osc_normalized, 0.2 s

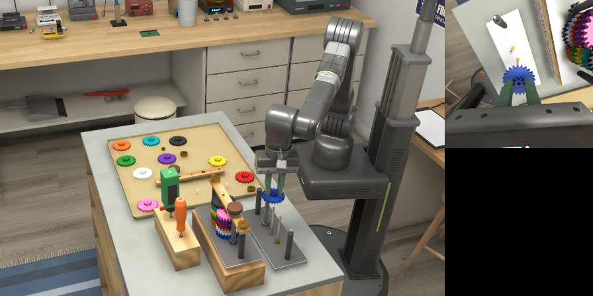R 363 451 162, 0 -1 -100, 100 -3 0, 21. Base. Camera 676 1633 1084, -12 -83 -55, -99 12 3

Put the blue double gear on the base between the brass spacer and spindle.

[-0.016, 0.056, -0.019, -0.005, 0.000, -0.021, 1.00, 0.000, 0.000, 0.000]
